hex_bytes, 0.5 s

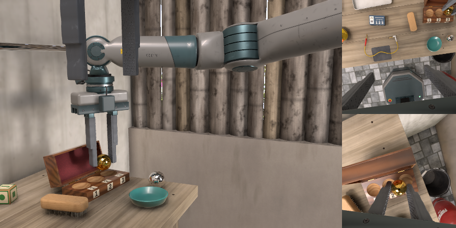R -168 239 817, 0 100 0, 80 0 60, 39. L -91 13 499, 0 100 0, 37 0 93, 128. Camera 303, 0 16 99, 100 1 0

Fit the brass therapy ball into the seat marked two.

7A9730948800800800FD37FD7FA7FE800800800000
